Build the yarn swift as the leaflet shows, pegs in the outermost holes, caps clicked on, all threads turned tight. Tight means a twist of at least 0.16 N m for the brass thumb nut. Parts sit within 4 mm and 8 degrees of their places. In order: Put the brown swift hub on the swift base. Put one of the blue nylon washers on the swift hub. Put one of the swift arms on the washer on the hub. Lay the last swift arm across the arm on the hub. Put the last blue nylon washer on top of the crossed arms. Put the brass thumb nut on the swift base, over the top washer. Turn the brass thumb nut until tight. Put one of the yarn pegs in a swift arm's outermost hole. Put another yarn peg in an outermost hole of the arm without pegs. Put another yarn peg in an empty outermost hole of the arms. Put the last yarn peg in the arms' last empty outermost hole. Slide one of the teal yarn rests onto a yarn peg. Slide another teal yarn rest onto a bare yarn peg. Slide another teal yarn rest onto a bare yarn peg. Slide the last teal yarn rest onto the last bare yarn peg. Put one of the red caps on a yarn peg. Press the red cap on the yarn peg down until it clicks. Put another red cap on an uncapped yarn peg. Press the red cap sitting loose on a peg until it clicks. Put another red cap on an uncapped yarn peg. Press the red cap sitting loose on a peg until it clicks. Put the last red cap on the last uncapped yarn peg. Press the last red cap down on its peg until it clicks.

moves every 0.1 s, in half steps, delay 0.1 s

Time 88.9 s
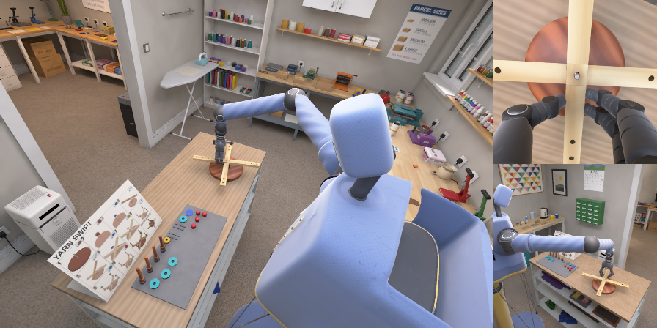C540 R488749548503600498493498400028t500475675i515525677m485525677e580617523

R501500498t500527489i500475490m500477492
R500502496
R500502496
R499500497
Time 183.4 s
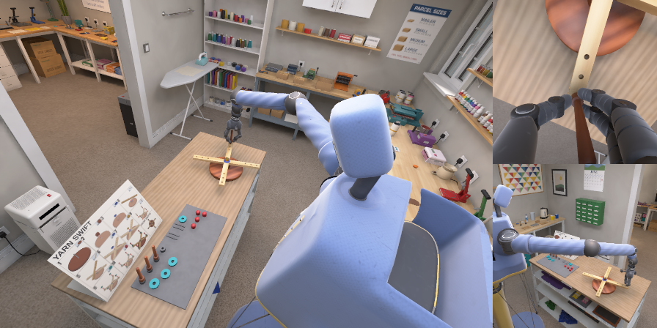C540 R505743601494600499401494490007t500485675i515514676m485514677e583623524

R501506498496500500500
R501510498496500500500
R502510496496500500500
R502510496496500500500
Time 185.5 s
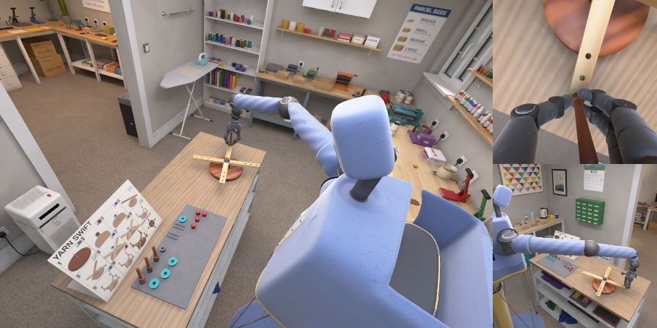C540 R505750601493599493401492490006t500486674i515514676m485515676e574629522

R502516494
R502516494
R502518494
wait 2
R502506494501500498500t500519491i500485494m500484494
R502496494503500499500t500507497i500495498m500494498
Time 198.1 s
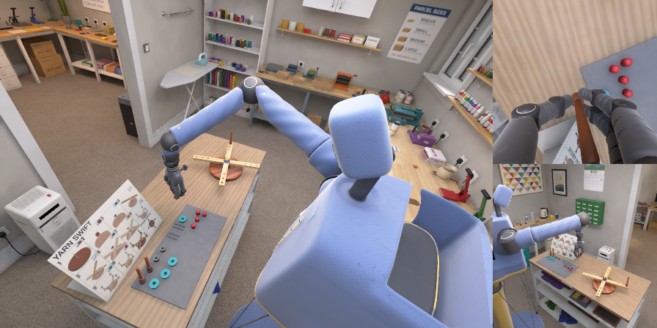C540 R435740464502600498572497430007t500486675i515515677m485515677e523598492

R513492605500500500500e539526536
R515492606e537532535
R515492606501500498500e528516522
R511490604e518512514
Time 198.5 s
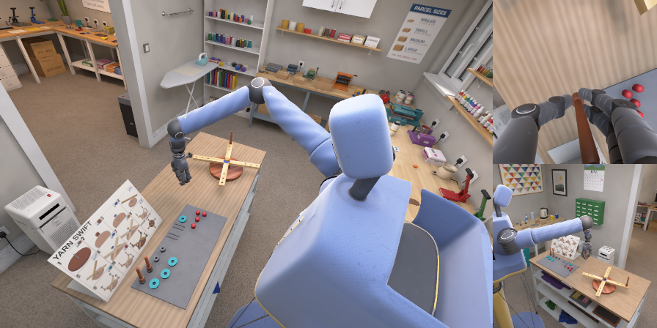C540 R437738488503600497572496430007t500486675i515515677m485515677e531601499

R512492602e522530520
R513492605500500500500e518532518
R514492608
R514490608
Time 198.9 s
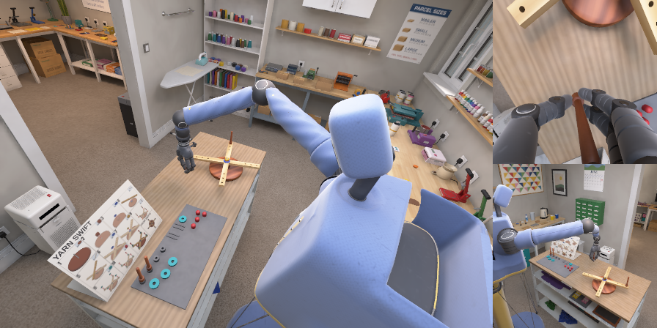C540 R439737512503600496572495430007t500486675i515515677m485515677e536605503

R513492603501500498500e497534503
R513492603e489542500
R513496594
R510494586
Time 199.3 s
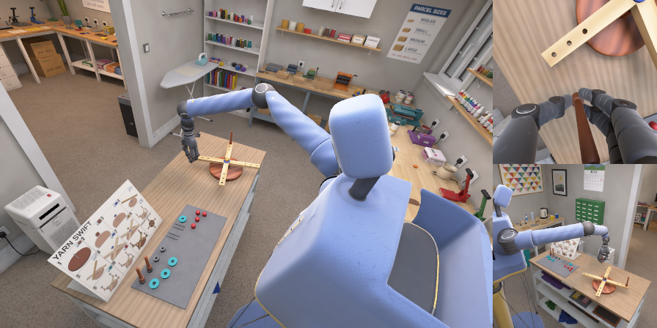C540 R441736532504600496572494430007t500486675i515515677m485515677e537609504

R509498571
R508500558i500477489m500478490
R506504542
R504504528
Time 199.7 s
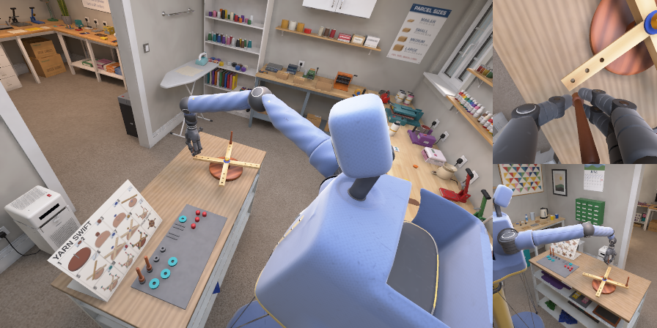C540 R443737549504600496572494431007t500486675i515515677m485515677e533614502

R503506514
R502506501
R502502496
hold
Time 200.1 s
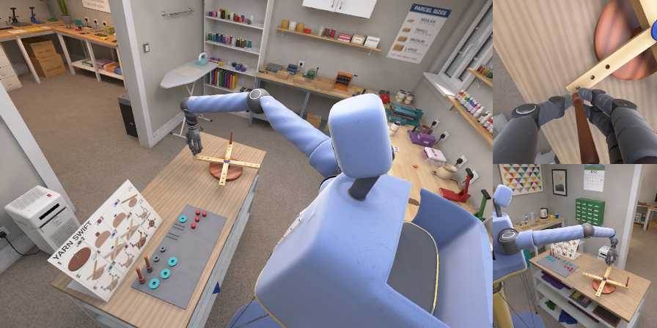C540 R443739552504600496572495431007t500486675i515515677m485515677e532616502

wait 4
R502496494
hold
hold
R502496496
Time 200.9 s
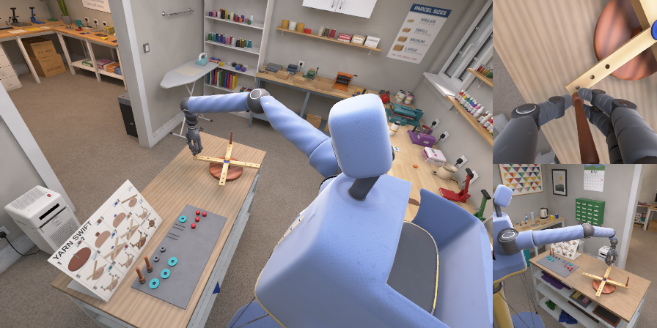C540 R443738551504600497572495430007t500486675i515515677m485515677e532615502

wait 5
R503498497498500499500
R507500499
R510504502
R514506504499500497500
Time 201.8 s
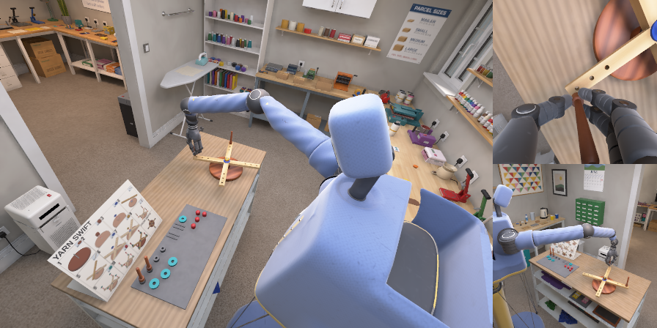C540 R444739552504600496572494431007t500486675i515515677m485515677e532616502

R512506503
R506502500
R505500498
R503502497
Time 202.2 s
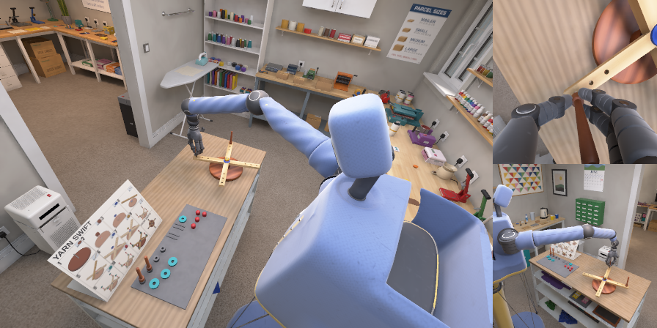C540 R446741553505600495572493431007t500486675i515515677m485515677e531617502

R502504496
R500504496
R500506496500500496500
R500508496
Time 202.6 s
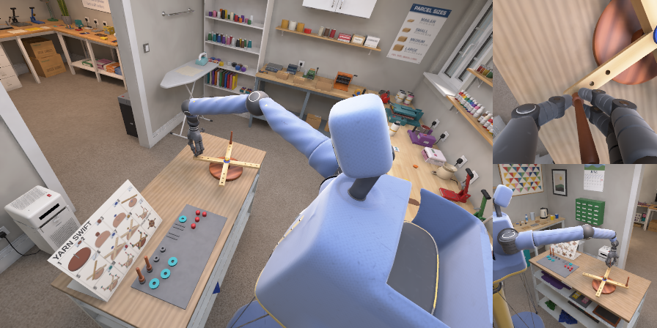C540 R446742553506600495572492431007t500486675i515515677m485515677e529619500

R498510495500500494500
R501510498500500494500
R500512494499500493500
R502512496
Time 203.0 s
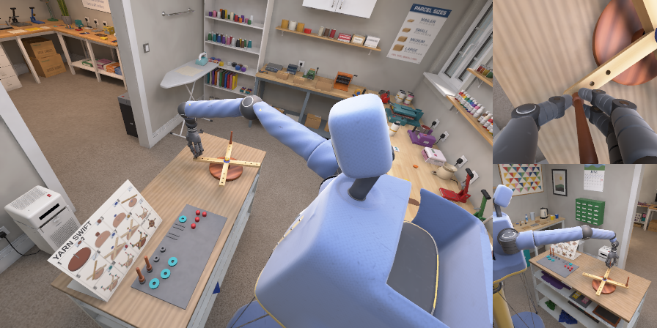C540 R445745553511599494571488431007t500486675i515515677m485515677e522624495

hold
R504504495501500498500
R504502495
hold
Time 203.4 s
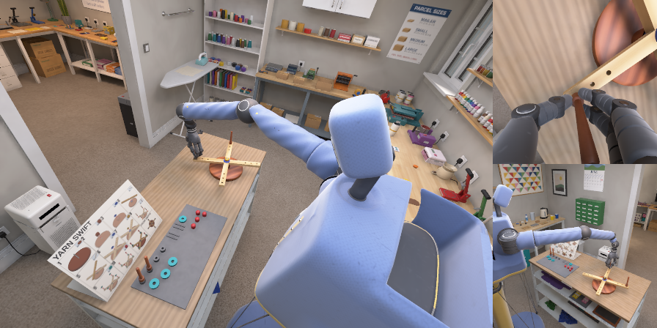C540 R445746553512599494571487431007t500486675i515515677m485515677e520626493

Rt500525487
R504506495
R504510495
R504514495
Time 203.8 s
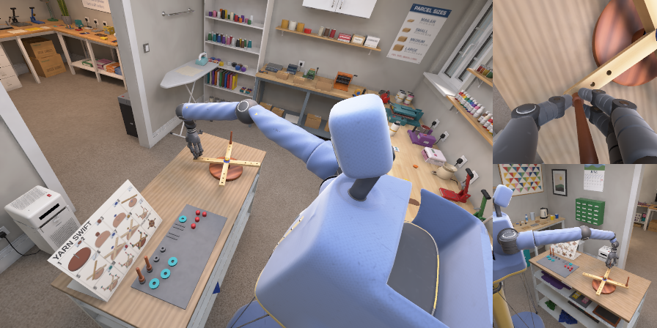C540 R445747553512599494571487431007t500486675i515515677m485515677e520627493

R504516495
R504516495
R504516495
hold
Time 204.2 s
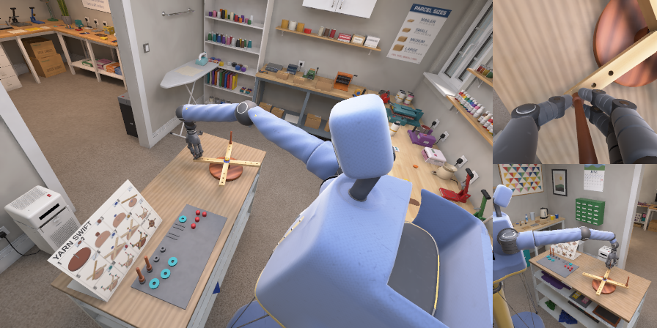C540 R445749553513599494571487431007t500486675i515515677m485515677e519628492

hold
R503502493t500519492i500483493m500483493
R502496494501500503500t500507498i500494498m500494498
R504492495500500504500t500499500i500501500m500501500
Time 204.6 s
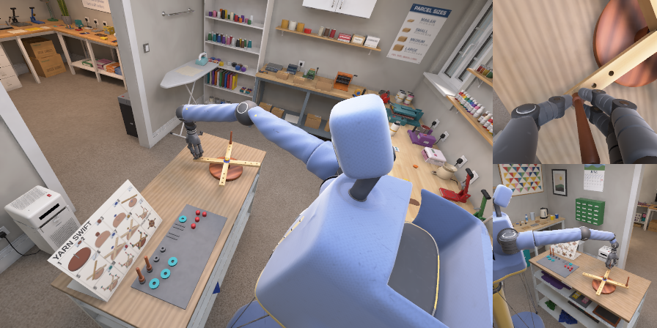C540 R445749553512599494571487431008t500485675i515515677m485515677e520627494

R506486496501500507500t500498500i500502500m500502500
R507482494501500509500t500497500i500503500m500503500
R506480496501500507500t500496500i500503500m500503500
R504488495500500504500t500493500i500506500m500506500
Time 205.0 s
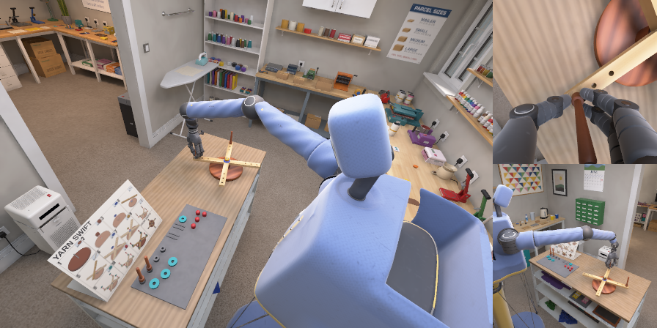C540 R446746553507600495572491431014t500482676i515518677m485518677e527623499

R500492494
R500482496t500495501
R502462496t500497501m500502501
R503434497i500501501
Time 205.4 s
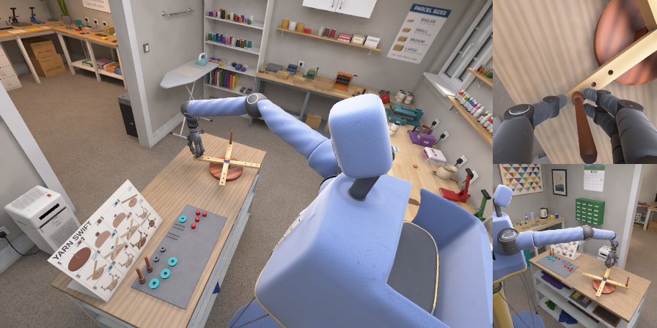C540 R446742553506600495572492431026t500475676i515524678m485524678e530619501

R503412497
R502400496
R501402492
R499418476
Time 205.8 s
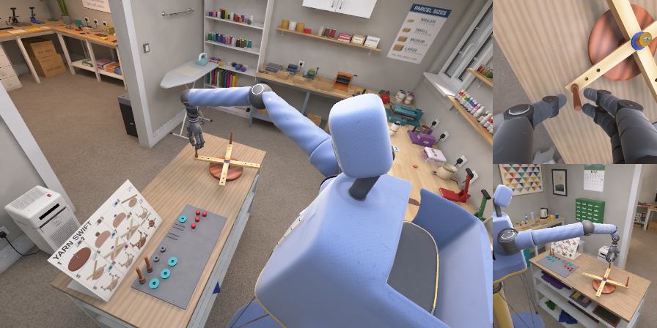C540 R446725553505600495572493431028t500474677i515524678m485524678e533609502

R495438455500498500500
R490460424500494500500e510462498
R487472401500492500500e507472499
R488484389500490500500e504482500
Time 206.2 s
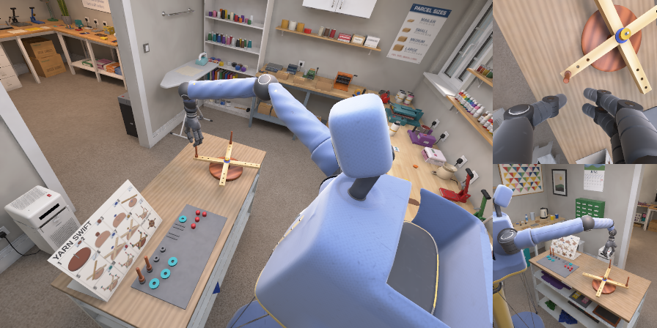C540 R444713541505600496574493433028t500474677i515524678m485524678e538598503

R487492391498490499500
R485498390497490501500
R483502389499488502500
R485502390499488502500
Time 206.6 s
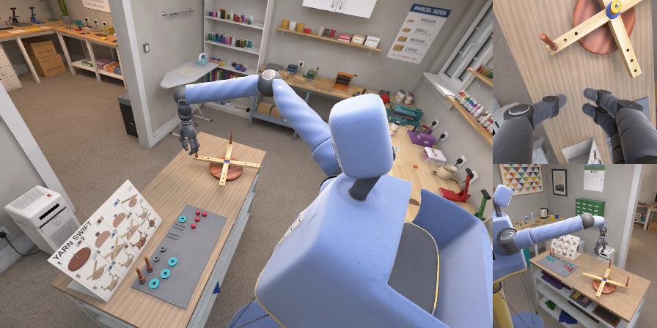C540 R441712514505600497580494440028t500474677i515524678m485524678e540593503

R484502387499488502500
R484502387497486501500e478500486
R485502390497486501500e473496482
R485500390499488502500e471498481
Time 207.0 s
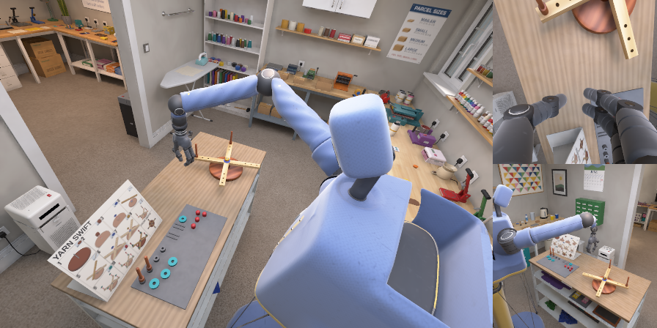C540 R438713490504600497585495448028t500474677i515524678m485524678e537591500

R485500390499488502500e470506483
R485500390499486502500e465506479
R486502388499486502500
R484502387499486502500
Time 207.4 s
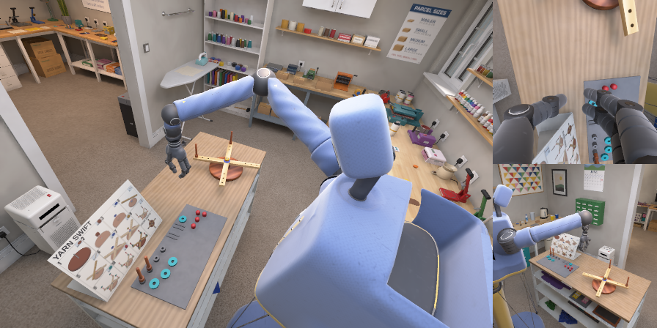C540 R435714466503600498590496457028t500474677i515524678m485524678e530590496

R484502392499488502500
R485502390499488502500
R487502391500486500500
R486502392500486500500e450502458
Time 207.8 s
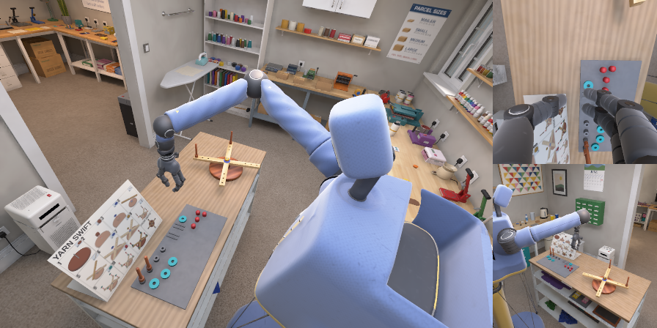C540 R432715445502600498594497465028t500474677i515524678m485524678e524591490

R484502387499486502500e449502455
R485502390501488503500e451506456
R485502390499488502500e449506451
R485502390499488502500e447508445
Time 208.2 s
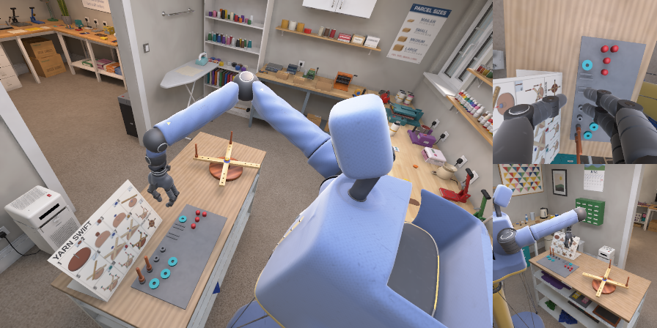C540 R429716421502600499597498474028t500474677i515524678m485524678e513591480

R483502389499488502500
R484504387500488500500
R485502390502488501500
R486504392501488503500
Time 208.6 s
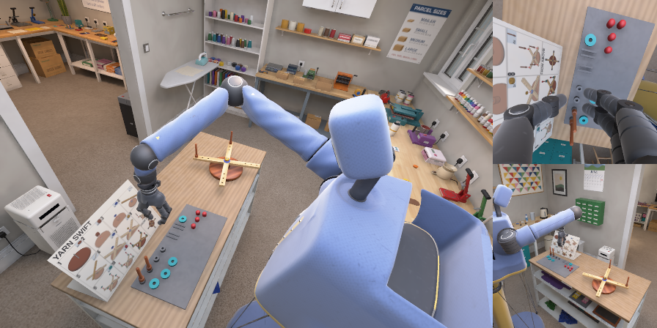C540 R426717394501600500599499485028t500474677i515524678m485524678e498592463

R487508395499490502500
R488514404499492502500e457514437
R489518411499492502500
R491524429
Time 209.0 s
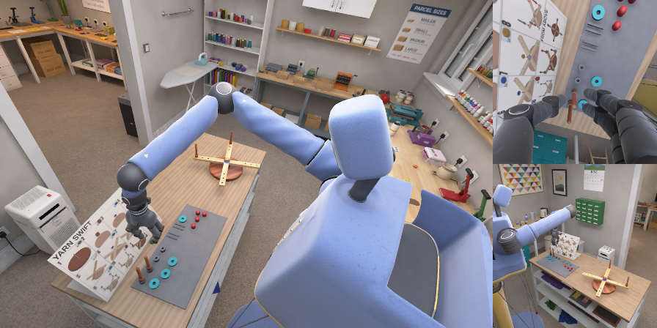C540 R423720376500600500600500491028t500474677i515524678m485524678e491594452

R494530448500498500500
R497528471
R500524485
R502518496
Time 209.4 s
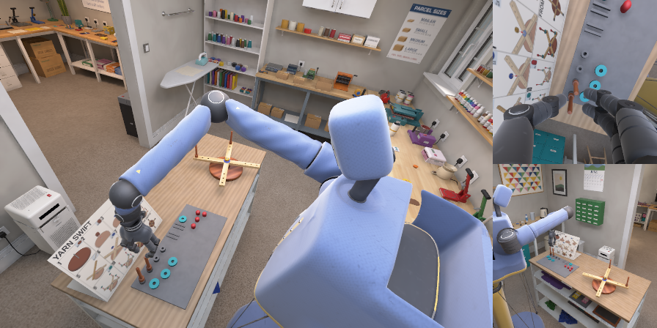C540 R422726366501600500600499493028t500474677i515524678m485524678e485599443

R503510499
hold
hold
hold
hold
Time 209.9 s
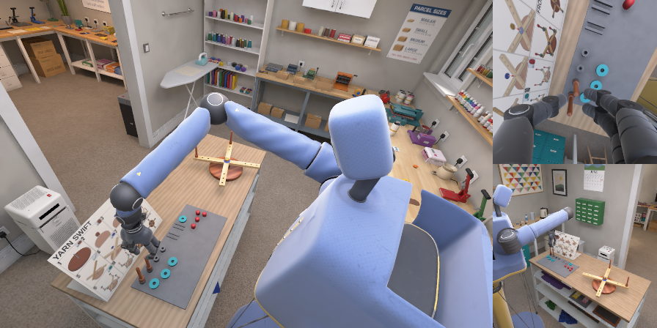C540 R422729366500600500600500493028t500474677i515524678m485524678e485601443

hold
R502500501
hold
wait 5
R501510498
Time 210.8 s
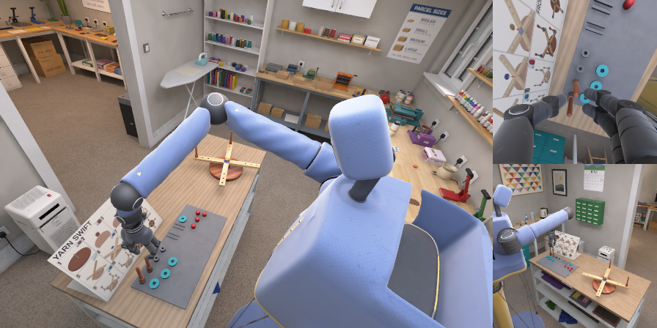C540 R422729366500600500600500493028t500474677i515524678m485524678e485601443

R502526496
R500548496
R500566496
R502580496
